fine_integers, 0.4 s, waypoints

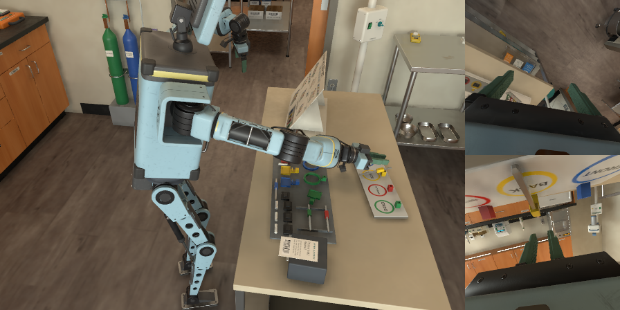R 751 -271 92, 96 -17 -20, 17 99 -2, 22. L 336 401 246, 8 22 -97, -6 97 21, 110. Base. Camera -44 -1281 992, 16 78 -60, 98 -20 -1
75136,-27135,9221,1365,17722,-1407,2173,33649,40126,24552,-754,30356,3339,11000,0,0,0

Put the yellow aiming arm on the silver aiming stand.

75106,-27234,11460,438,17935,-2241,2173,33640,40141,24592,-770,30260,3456,11000,43,2,1
